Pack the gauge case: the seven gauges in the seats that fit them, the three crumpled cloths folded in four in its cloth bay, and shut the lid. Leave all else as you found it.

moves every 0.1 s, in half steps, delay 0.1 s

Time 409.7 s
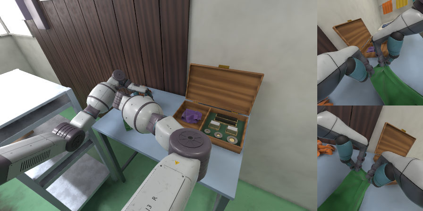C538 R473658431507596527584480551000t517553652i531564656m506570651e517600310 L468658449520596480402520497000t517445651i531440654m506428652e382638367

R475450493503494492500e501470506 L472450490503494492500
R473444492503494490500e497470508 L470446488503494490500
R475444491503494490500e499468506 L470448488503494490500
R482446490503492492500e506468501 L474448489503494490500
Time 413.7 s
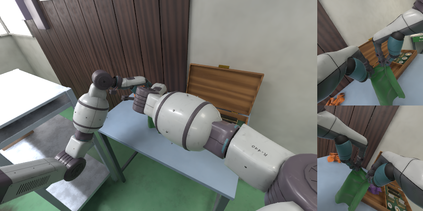C538 R494620401504591540540461583000t517554652i531564655m506570652e558575269 L481620414540591509423539450000t517445651i531441654m506428652e382664346

R544486498500494500500 L542484494500494500500e508480517
R548482497502494500500 L546484494500494500500e526484511
R548484495500494502500 L545484492500494500500e533488505
R548482497500494502500 L544482494500494500500e520480515
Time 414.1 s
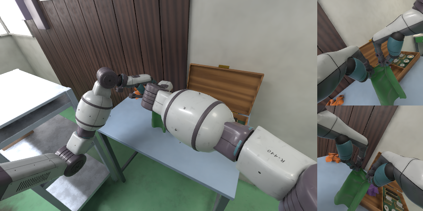C538 R503617401503591541536461585000t517554652i531564655m506570652e562573261 L489617413540591510425538447000t517445651i531441654m506428652e385659349

R546480498500492500500 L544480494500494500500e507472523
R546484500500494500500 L542484496500494500500e509474521
R547484502500494500500 L544486498500494498500e511474521
R547488504500494500500 L546488500500494500500e508472525
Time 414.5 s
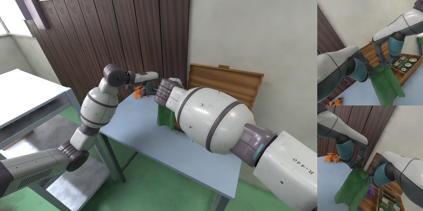C538 R512613401501591540533462586000t517554652i531564655m506570652e564571257 L497614412539592511427538444000t517445651i531441654m506428652e387655353

R547490508500494502500 L545492506500494500500e515472520
R546496512500496502500 L546494510500496500500e526476513
R549496515498496502500 L546496512498496500500e520472515
R547500518498496500500 L546498514498496500500e512466525
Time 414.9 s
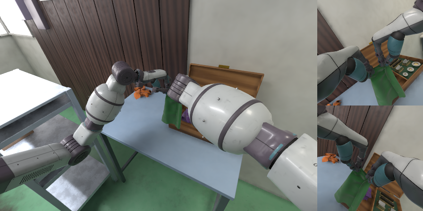C538 R522611403498592540530462588000t517554652i531564655m506570652e566569252 L508612413538592512429537441000t517445651i531441654m506428652e392647358

R547498520498496500500 L545498516498496500500e517468518
R545502518498496502500 L543502516498496500500e525476509
R543500516500496502500 L542502512500496500500e518474512
R536510513498496502500 L534512511498496500500e501476518
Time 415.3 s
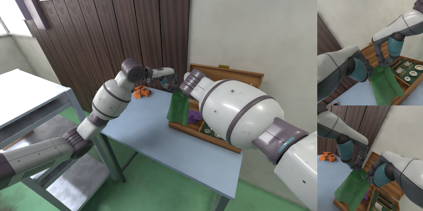C538 R531611406497592538527464589000t517554652i531563655m506570652e566568252 L516611416537592512430536438000t517445651i531441654m506428652e395642361

R528520510 L524520511498496500500e498484512
R515532508498498502500 L511532509496498501500
R507542505496500503500 L506538503
R505536503 L502536502498500502500
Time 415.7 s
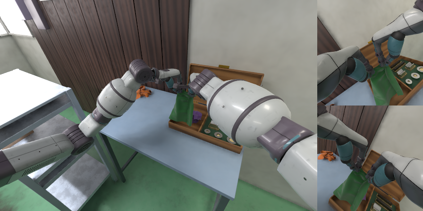C538 R537616408494593537526466590000t517554652i531563655m506570652e565570253 L521617418535593511431534436000t517445651i531441654m506428652e395640362

R502528502498500500500 L502528500498500502500
R502514500 L500514500
hold
hold
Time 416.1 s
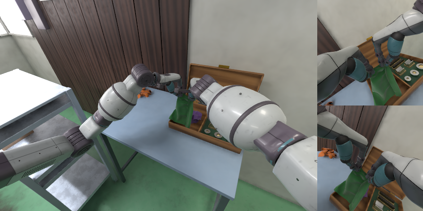C538 R537621409494593535526467591000t517554652i531563655m506570652e565572254 L522622418534593510431532435000t517445651i531441654m506428652e395642361

hold
hold
hold
hold
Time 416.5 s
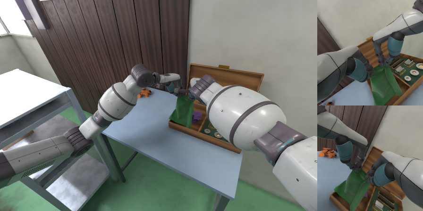C538 R537621409494593535526467591000t517554652i531563655m506570652e565571254 L521622418534593510431532435000t517445651i531441654m506428652e395642361

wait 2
R500496500 L502496500
R502492500 L504490499
R504486499 L504484499
R506482497e500486500 L504482497
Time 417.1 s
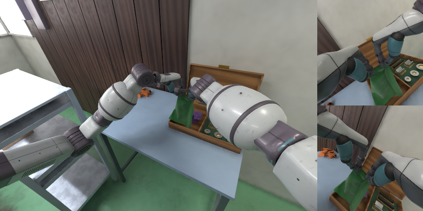C538 R538620409494593535526467591000t517554652i531563655m506570652e565571254 L522620418535593510431532435000t517445651i531441654m506428652e396640362

R506480497e501480494 L506482497
R506480497e501484494 L506480497
R506478497 L506480499
R506480497 L506480499
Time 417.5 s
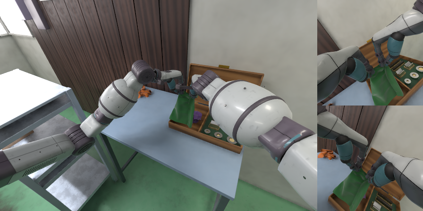C538 R539615408494593536526467591000t517554652i531563655m506570652e565568253 L523616418535593510431532435000t517445651i531441654m506428652e398638363

R504484499 L504484497e501484510
R502490500 L504488497e492482513
R500494500 Le491488511
hold
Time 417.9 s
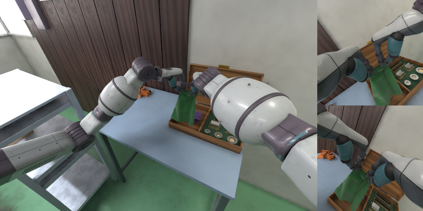C538 R539613408494593535526467591000t517554652i531563655m506570652e566566252 L524613418534593510431532435000t517445651i531441654m506428652e397635365

L500500500
hold
hold
hold
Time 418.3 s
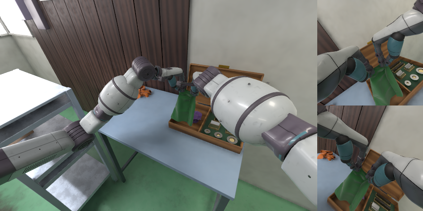C538 R540613408494593535526467591000t517554652i531563655m506570652e566567252 L524613418535593510431532435000t517445651i531441654m506428652e397635365

hold
hold
hold
hold
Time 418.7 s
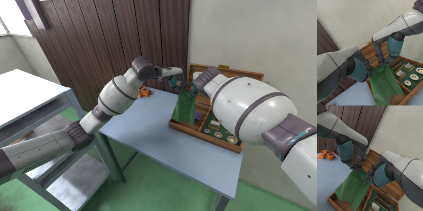C538 R539613408494593535526467591000t517554652i531563655m506570652e566567252 L524613418535593510431532435000t517445651i531441654m506428652e397635365

hold
hold
R500496500 L500496500
R500490500 L500490500
R500484500 L500484500
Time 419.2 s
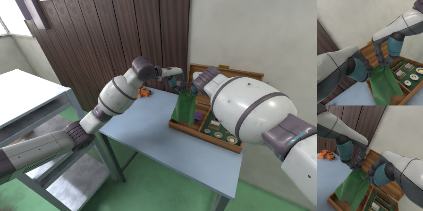C538 R539613408494593535526467591000t517554652i531563655m506570652e566567252 L524613418534593510431532435000t517445651i531441654m506428652e397635365

R502480500 L500482500
R502478502 L500480502
R500478502 L500478502
R500480500 L500478502
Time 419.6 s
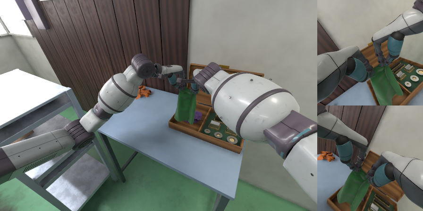C538 R540608408494593536526467591000t517554652i531563655m506570652e565565252 L524609418535593510431532435000t517445651i531441654m506428652e398632366

R500480500 L500478500
R502478500 L500478500
R500478502 L500478500
R500482502e498484500 L500482502
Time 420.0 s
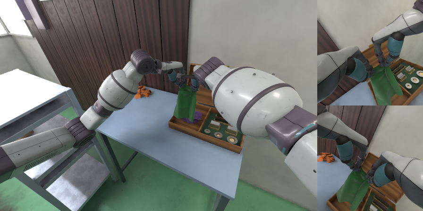C538 R540605408494593535526467591000t517554652i531563655m506570652e565563252 L524605418535593510431532435000t517445651i531441654m506428652e399631367

R500488502 L500486502
hold
hold
hold
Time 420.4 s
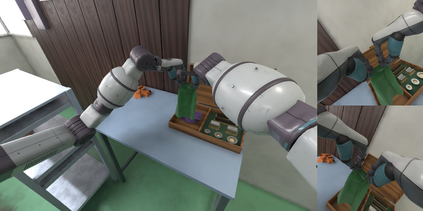C538 R540602408494593535526467591000t517554652i531563655m506570652e565561253 L524602418535593510431532435000t517445651i531441654m506428652e400629367

hold
hold
hold
hold
